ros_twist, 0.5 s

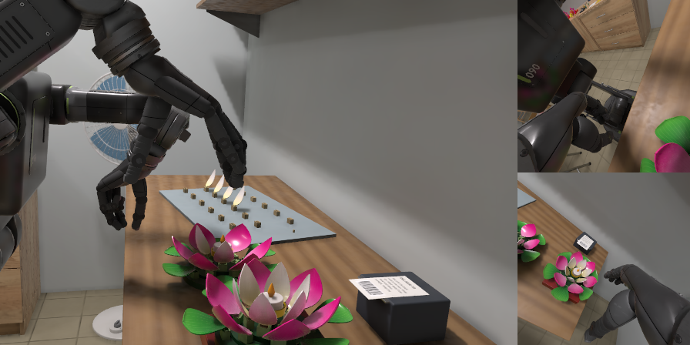R 328 -463 302, 0 0 -100, 100 0 0, 96, tips 15 -12 123, 21 106 124, 4 106 125, -13 107 122, -28 104 102. L 262 -81 118, 8 -6 -100, 81 -58 10, 20, tips 15 -29 124, 24 -64 125, 7 -64 125, -10 -40 66, -21 -39 60. Base. Camera 270 -1015 425, 26 94 -21, 97 -25 6

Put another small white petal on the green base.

right_twist: {linear: {x: 0.001, y: -0.001, z: -0.001}, angular: {x: 0.00, y: 0.00, z: 0.00}}
right_gripper: {position: 0.096}
right_thumb: {thumb_x: 0.000, thumb_y: 0.000, thumb_z: 0.000}
right_index: {index_x: 0.000, index_y: 0.000, index_z: 0.000}
right_middle: {middle_x: 0.000, middle_y: 0.000, middle_z: 0.000}
right_ring: {ring_x: 0.000, ring_y: 0.000, ring_z: 0.000}
right_little: {little_x: 0.000, little_y: 0.000, little_z: 0.000}
left_twist: {linear: {x: 0.054, y: 0.068, z: 0.060}, angular: {x: 0.00, y: 0.00, z: 0.58}}
left_gripper: {position: 0.020}
left_thumb: {thumb_x: 0.000, thumb_y: 0.000, thumb_z: 0.000}
left_index: {index_x: 0.000, index_y: 0.000, index_z: 0.000}
left_middle: {middle_x: 0.000, middle_y: 0.000, middle_z: 0.000}
left_ring: {ring_x: 0.000, ring_y: 0.000, ring_z: 0.000}
left_little: {little_x: 0.000, little_y: 0.000, little_z: 0.000}
cmd_vel: {linear: {x: 0.000, y: 0.000}, angular: {z: 0.000}}
